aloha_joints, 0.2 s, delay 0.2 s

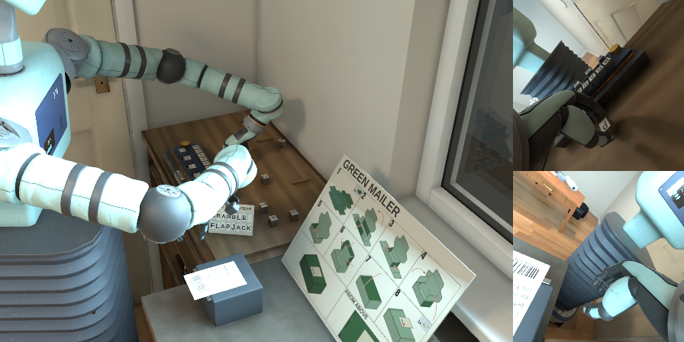R joints 78 32 -82 87 150 -108 -75, 361 -54 113, -3 -2 -100, -100 6 3, 30, tips 12 18 104, 21 61 106, 5 61 105. L joints 58 50 -62 54 146 -128 -99, 457 352 45, 0 0 -100, 93 37 0, 28, tips 13 -19 105, 20 -59 106, 5 -60 105. Torso joints 277. Base. Camera 486 -1051 933, 2 84 -55, 100 -2 0
[1.012, 0.876, -1.090, 0.947, 2.548, -2.239, -1.736, 0.34, 0.013, -0.019, 0.105, 0.020, -0.059, 0.106, 0.005, -0.060, 0.105, 1.368, 0.555, -1.432, 1.515, 2.625, -1.889, -1.307, 0.37, 0.012, 0.018, 0.104, 0.021, 0.061, 0.106, 0.005, 0.061, 0.105, 0.277, 0.000, 0.000, 0.000]

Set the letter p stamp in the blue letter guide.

[1.003, 0.861, -1.084, 0.922, 2.529, -2.223, -1.749, 0.02, 0.013, -0.027, 0.105, 0.020, -0.049, 0.106, 0.005, -0.051, 0.105, 1.368, 0.555, -1.432, 1.515, 2.625, -1.889, -1.307, 0.38, 0.012, 0.018, 0.104, 0.021, 0.060, 0.106, 0.005, 0.061, 0.105, 0.277, 0.000, 0.000, 0.000]
